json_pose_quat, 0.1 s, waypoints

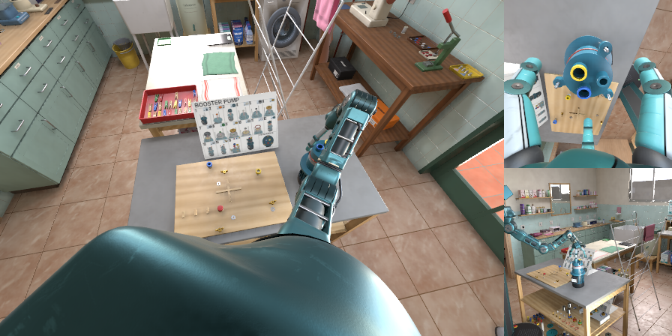R 650 68 300, 0 0 -100, -92 -40 0, 148, tips 0 -84 152, 73 42 153, -73 42 152. Base. Head 34 57. Camera 88 39 866, 45 31 -84, 56 -83 0
{"arm": {"position": [0.650, 0.068, 0.300], "rotation": [0.002, -0.835, 0.550, 0.001], "gripper": 0.148, "thumb": [0.000, -0.084, 0.152], "index": [0.073, 0.042, 0.153], "middle": [-0.073, 0.042, 0.152]}, "base": [0.000, 0.000, 0.000], "head": [0.600, 0.999]}

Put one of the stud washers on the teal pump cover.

{"arm": {"position": [0.649, 0.068, 0.301], "rotation": [0.001, -0.836, 0.548, 0.003], "thumb": [0.000, -0.078, 0.152], "index": [0.071, 0.041, 0.152], "middle": [-0.070, 0.040, 0.152]}, "head": [0.595, 0.999]}
